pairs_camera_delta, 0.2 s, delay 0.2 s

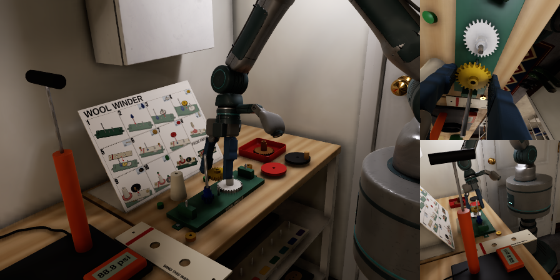R 43 91 925, -4 100 2, 76 4 -65, 63. Base. Camera 517, -6 -93 -37

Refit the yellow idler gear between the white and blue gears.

position x=+2 y=+19 z=+7 rotation rx=-0.2 ry=-0.2 rz=+0.0 grip=-11 | base forward=+0 left=+0 turn_left=+0.0
